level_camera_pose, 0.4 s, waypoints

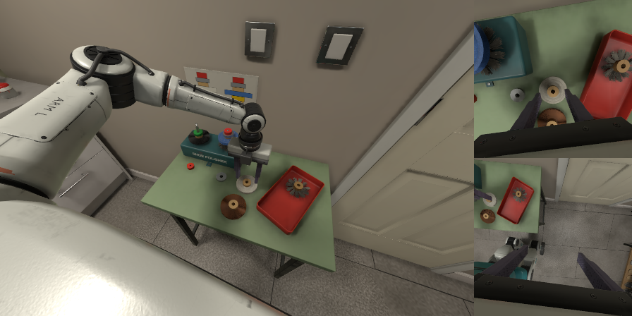R 383 172 34, 0 100 0, 93 0 -38, 128. L 39 489 350, 0 100 0, 95 0 -32, 61. Base. Head 22 48. Camera 546, 0 74 67, 100 0 0
R596543259500600500593500462128 L510622337500600500595500468061 B500500500 E500500

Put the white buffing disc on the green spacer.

L510630338500600500595500468061
